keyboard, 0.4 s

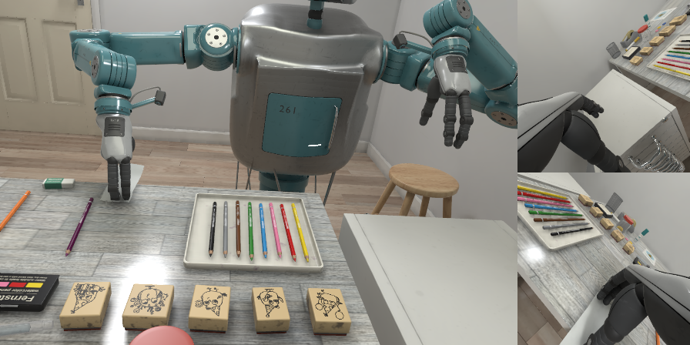R -227 364 662, -1 100 8, 19 8 -98, 64, tips 9 -12 122, 21 66 125, 4 67 125. L 362 214 714, 0 100 0, -5 0 100, 96, tips 15 12 123, 21 -106 124, 4 -106 125. Camera 380, 4 42 91, 100 -9 0

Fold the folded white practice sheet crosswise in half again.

R> a1 f3 w1 k7 l1
